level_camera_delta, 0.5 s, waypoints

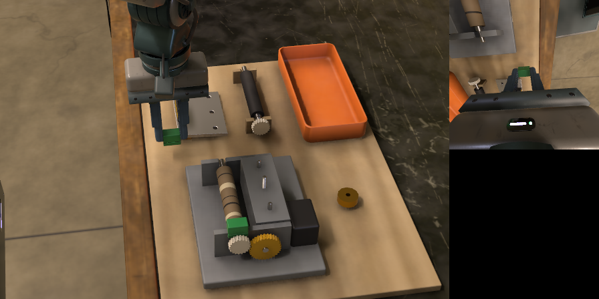R -82 713 827, 1 100 -1, -99 1 -15, 25. Base. Camera 784, 0 67 74, 100 0 0

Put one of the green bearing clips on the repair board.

R499538502500500501476 B500500500
